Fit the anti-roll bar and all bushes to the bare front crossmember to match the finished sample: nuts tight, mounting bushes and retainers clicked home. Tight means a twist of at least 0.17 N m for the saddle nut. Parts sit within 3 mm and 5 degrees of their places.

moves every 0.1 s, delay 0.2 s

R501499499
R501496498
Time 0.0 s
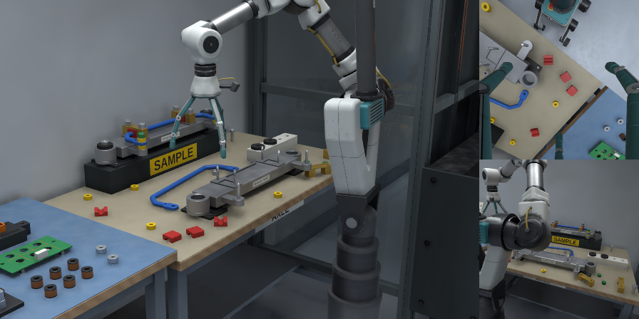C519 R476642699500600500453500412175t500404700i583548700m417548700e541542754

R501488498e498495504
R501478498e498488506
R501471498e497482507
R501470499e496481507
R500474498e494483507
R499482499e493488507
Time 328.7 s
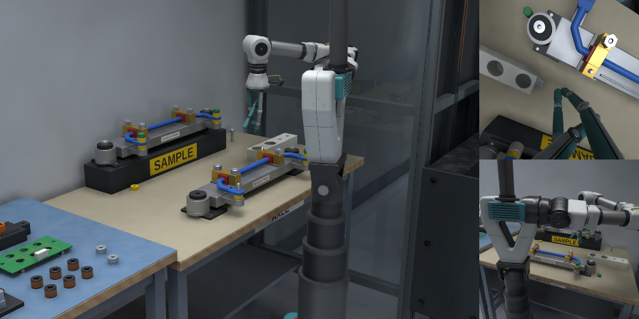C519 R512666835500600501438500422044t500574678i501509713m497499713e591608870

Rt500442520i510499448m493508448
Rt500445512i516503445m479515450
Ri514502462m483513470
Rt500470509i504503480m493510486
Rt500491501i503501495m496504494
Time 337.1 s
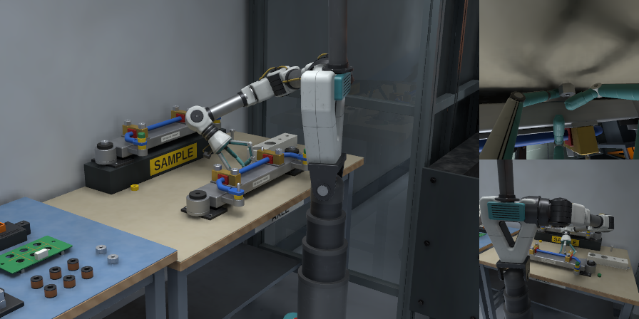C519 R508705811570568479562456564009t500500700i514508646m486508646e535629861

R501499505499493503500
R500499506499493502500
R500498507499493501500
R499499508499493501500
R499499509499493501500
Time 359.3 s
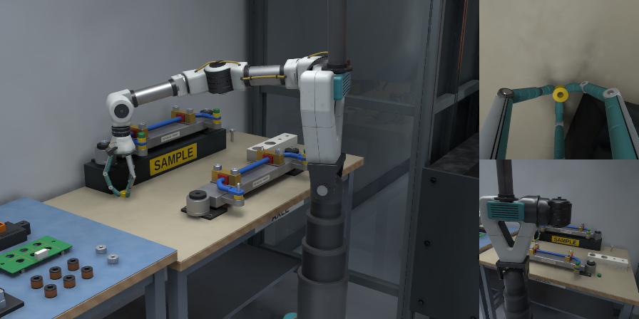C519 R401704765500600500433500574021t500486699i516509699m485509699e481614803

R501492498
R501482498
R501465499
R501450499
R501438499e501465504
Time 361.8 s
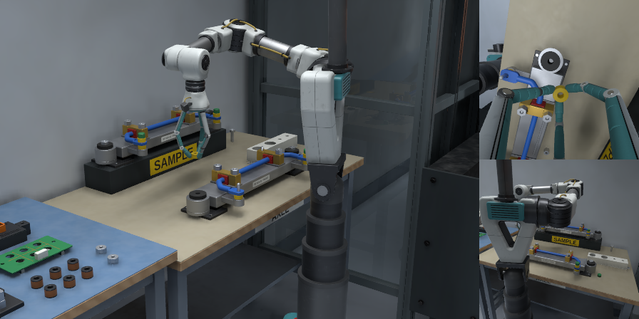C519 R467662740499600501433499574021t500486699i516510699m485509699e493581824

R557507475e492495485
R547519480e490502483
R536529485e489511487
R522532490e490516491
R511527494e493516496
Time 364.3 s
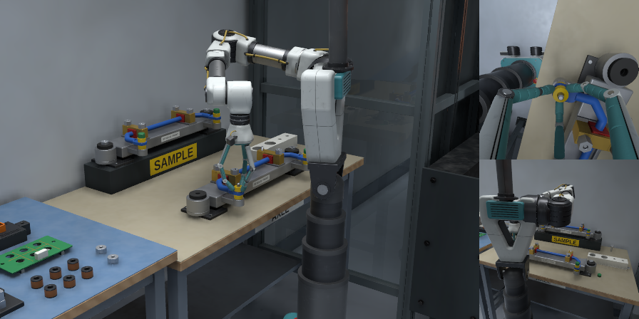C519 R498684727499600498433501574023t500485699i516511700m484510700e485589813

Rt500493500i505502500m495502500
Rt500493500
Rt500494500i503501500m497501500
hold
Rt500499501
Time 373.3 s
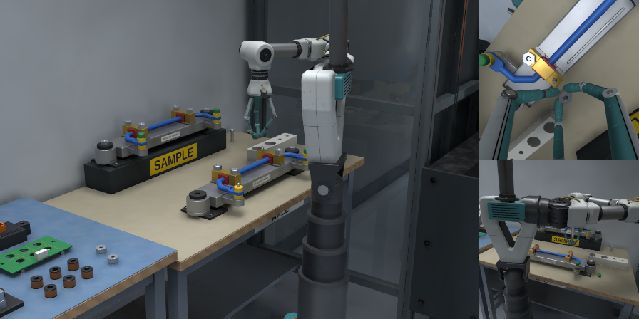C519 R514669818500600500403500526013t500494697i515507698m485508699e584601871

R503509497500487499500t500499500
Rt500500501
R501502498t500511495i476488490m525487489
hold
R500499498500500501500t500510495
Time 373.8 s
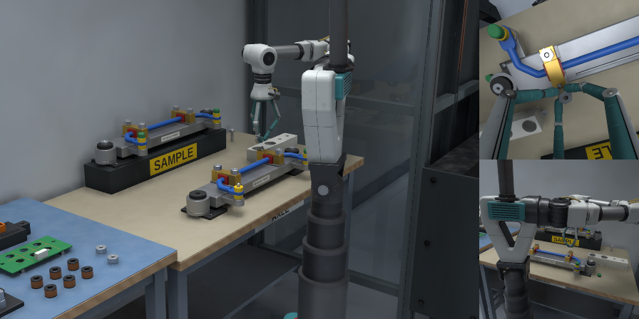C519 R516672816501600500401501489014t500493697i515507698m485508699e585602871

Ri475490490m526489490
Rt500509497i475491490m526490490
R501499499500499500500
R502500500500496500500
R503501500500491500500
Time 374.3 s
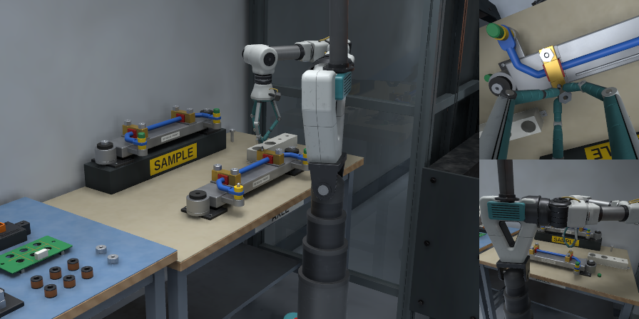C519 R516672816500600500401500489012t500495695i515505698m485506698e585602871

R505503501500486500500
R507504501500483500500i474492490m526491490
R507505502500483500500
R506505501500486500500
R504506500501491500500
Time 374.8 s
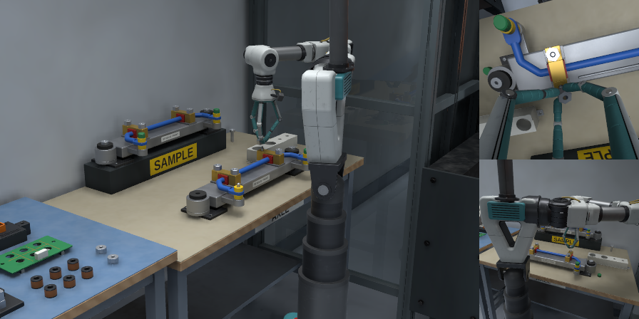C519 R517673817500600500403500475012t500494696i515505698m485506698e587603871

R501507499
R498506497t500508497i473492490m527491490
R495505496
R493504496m527491489
R492503496500503501500i473493490
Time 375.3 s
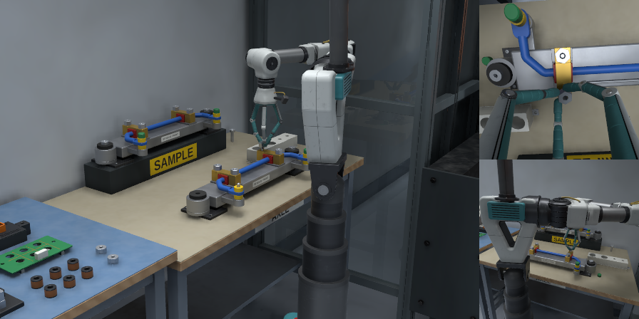C519 R519676818500600501407500463012t500495696i515505698m485506698e589603870

R493502496500522501500i473495490
R494501497500543501500i474498490
R495501497500559501500i474500491
R495500498500566501500
R495499498500568502500i474503492m527491489
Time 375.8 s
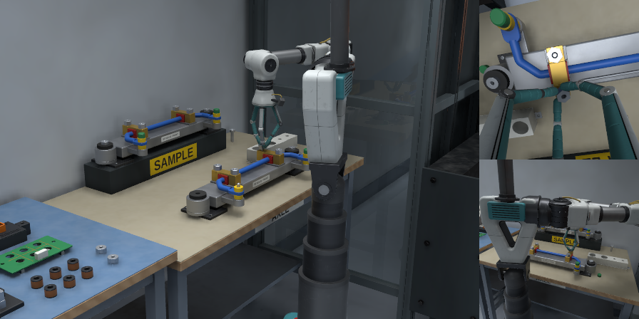C519 R518677817500600501402500482013t500491696i514500697m485505698e586603871

R494499499500568502500
R495499501500568501500
R496499502500568501500i474504492m527491489
R496499502501569501500
R497499503501569501500i473505492m528490489
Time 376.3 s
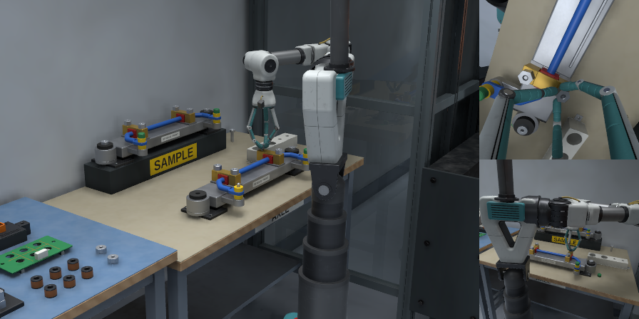C519 R517678815500600500428500569014t500491697i514500697m484505698e585604871

R498500503501569501500
R499500504500569501500m527490489e507498499
R500500504500569500500e506498500
R501500504500569500500e505498499
R503500503501568500500e505500499
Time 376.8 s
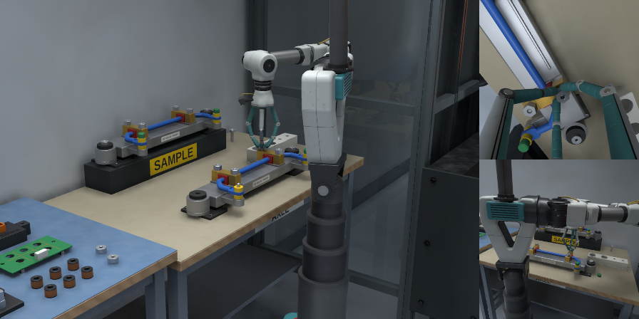C519 R516677815500600500517500599014t500491697i514501697m483504698e585604871

R504500502501568500500
R505500501500568499500t500511496m529494489
R505500500500569499500
R506500500500569499500
R506500498500568499500
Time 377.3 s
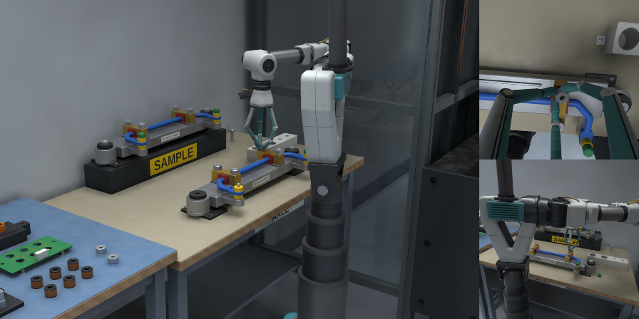C519 R515677816499600500591501541014t500491697i513503697m482502698e586604871

R506500497500568499500t500510497i475501492m530496489
R505500496500568499500
R505500495499568499500
R504500495499568500500
R504499494499568500500
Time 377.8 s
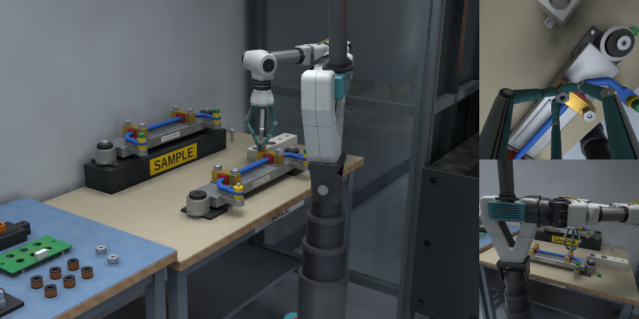C519 R515677818499600501585501447014t500491697i513503697m483502698e586604871

R503499493500568500500
R502499493499568500500e502497500
R500499493499568500500
R499499493499568500500
R499499494499564500500m531495488
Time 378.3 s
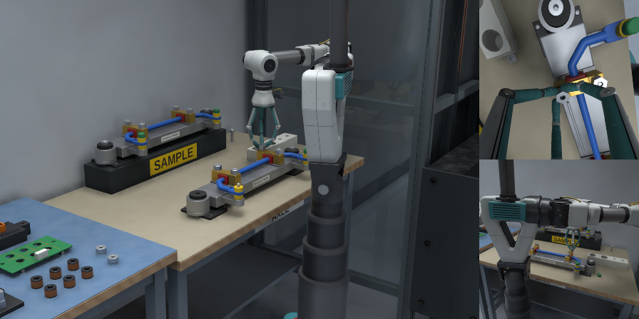C519 R516678818499600501503501400014t500491697i513502697m483503698e586604871

R498499494499546500500
R497499495500525501500t499510497m530495489
hold
hold
hold
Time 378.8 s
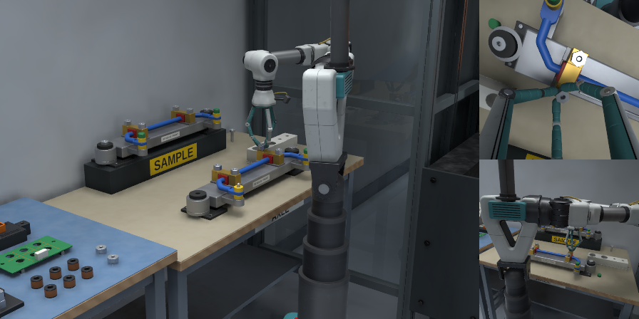C519 R517678817501600500432501426014t500491697i514501697m483503698e585604871

hold
Rt500505498i488499497m515497495
Rt500499500i500500501m500500501
Ri501501500m499501500
Rt500499500i501503500m498501500
Ri501504499m498502499
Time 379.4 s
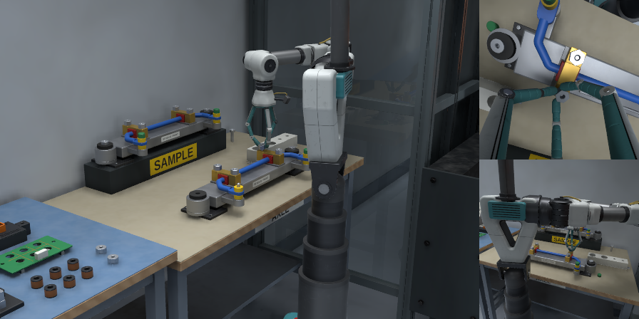C519 R517678817500600501431501428016t500489697i515499697m483503698e585604871

Rt500500499m498502500
R499500498t500493500i505509501m495506501
Rt500490501i506511502m497506501
Rt500489502i506513503m498505501
Rt500495501i502505501m500503500
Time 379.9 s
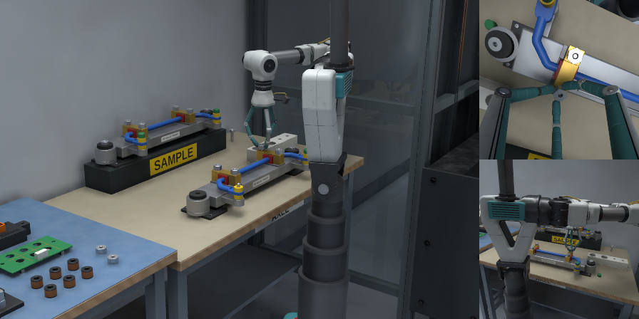C519 R516678817500600501431500427025t500483698i518504697m480506699e585604871

R501499499500489500500i499500500
R501499499500468500500t500501500
R501499499500449500500m500501500
R501499499500437500500
R501499498500434500500
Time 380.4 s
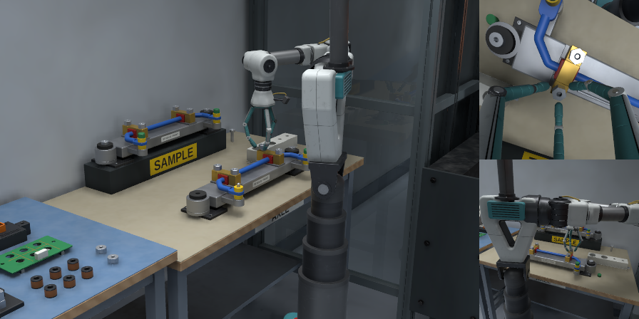C519 R516678817500600500440500420039t500474699i522513699m478512699e585604871

R500499498500433500500
R500499498501433500500
R500499499501433500500
R500499499501432500500
R501499499500432500500
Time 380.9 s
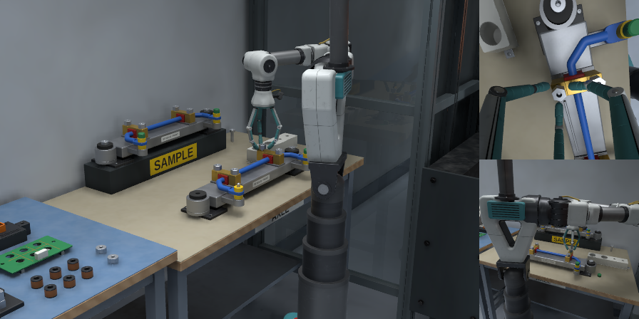C519 R516678816500600500528500404038t500474699i522513699m478512699e586604871

R501499498500433500500
R501499498500433500500
R501499498501433500500
R500499499501433500500
R500499499500433500500
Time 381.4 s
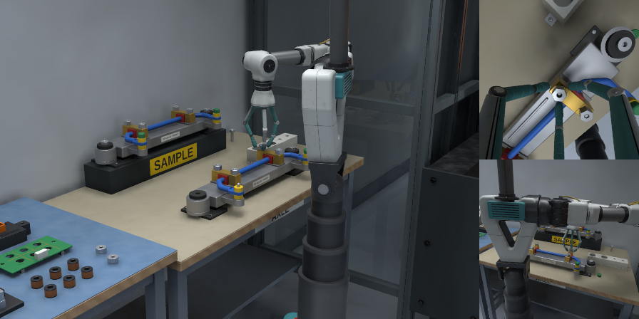C519 R516678816499600500595500470038t500474699i522513699m478512699e586604871

R500499498500433500500e505497500
R501500498500432500500
R500499498500432500500
R501499499500433500500
R501499499500433500500
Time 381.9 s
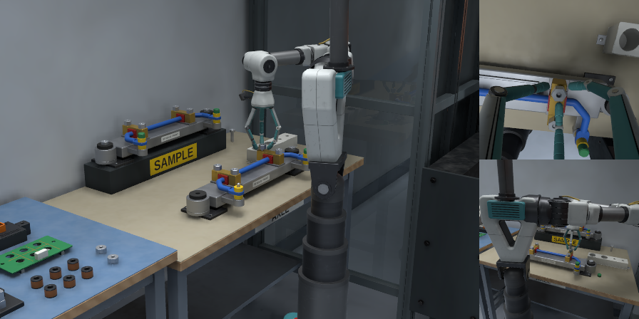C519 R516678816500600500579500562038t500474699i522513699m478512699e586604871

R501499499500433500500
R501499498501433500500
R500499498501433500500
R500499498500433500500
R500499499500432500500
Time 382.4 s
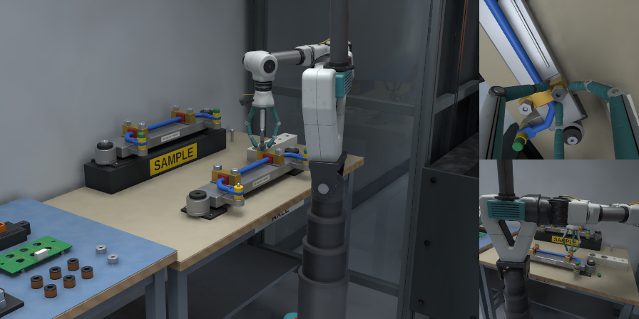C519 R516678817500600500493500600038t500474699i522513699m478512699e586604871

R500499499500432500500
R501499499501432500500
R501499498501433500500
R501499498500433500500
R500499498500433499500
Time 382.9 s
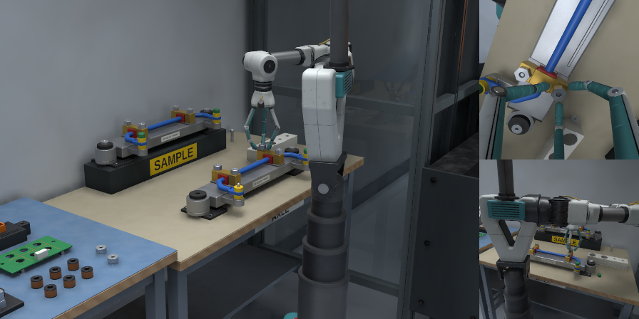C519 R516678817499600500413499550038t500474699i522513699m478512699e586605871

R500500499500445499500t500505500i496497500m504498500
R500499499501465500500t500510500i491495500m508495500e503497500
Rt500503499i496497499m504498499
Rt500501500i499500500m500500501
R501499498t500503500i500500501m502499500
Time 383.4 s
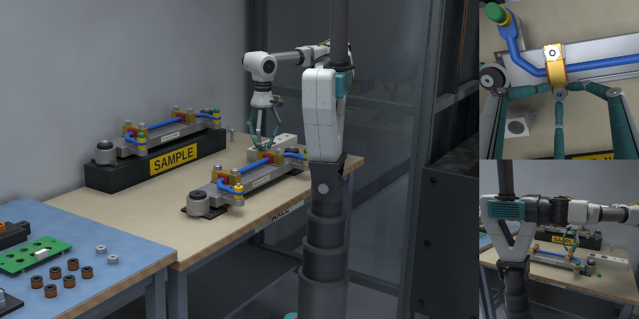C519 R516679817500600500405500468029t500479699i518510699m482511699e586605871

Rt500505499i495497499m505497499
Rt500509497i488493496m512493496
Rt500499501i497499500m502499501
Rt500504500i494497499m505497499
Rt500509498i488493496m511494496
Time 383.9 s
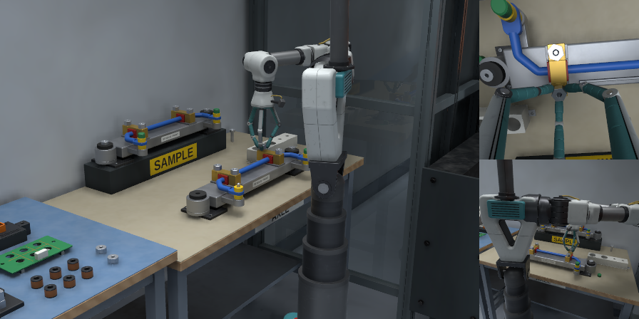C519 R516678817499600501407500464020t500484698i515508699m486508699e586604871

Rt500514495i483490493m516490493
hold
R500499499500512500500
R500499499500534500500
R500499498500556500500
R500499498500568500500
R500499498500571500500
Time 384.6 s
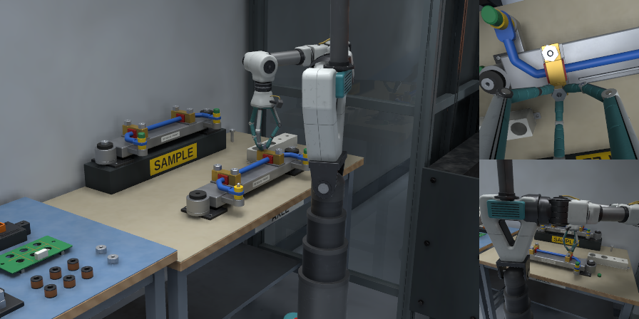C519 R516678817500600500401500484018t500484699i514508699m487508699e586604871

R500499498500572501500
R500498498500572501500
R500498499500572501500
R500498499500572500500
R500499499500572500500
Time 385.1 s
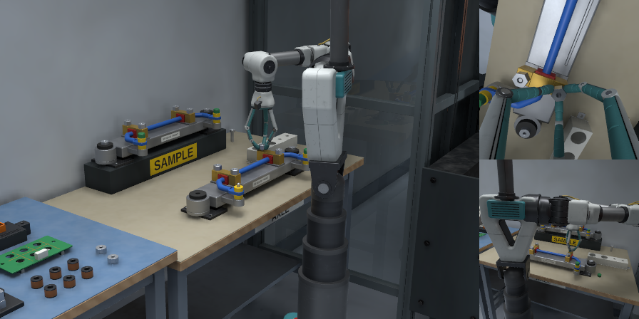C519 R516678817500600501435499576018t500484699i514508699m487507699e585605871

R500499498500572501500
R500498498500572501500
R500498498500573501500e506497500
R500498499500573500500
R500498499500572500500
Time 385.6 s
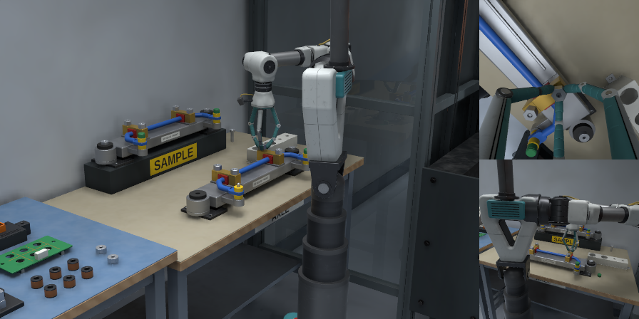C519 R516679816500600500533500594018t500484699i514508699m487507699e586605871

R500498499500572500500
R500498499500572501500
R500498499500572501500
R500498499500572500500
R500498499500572500500
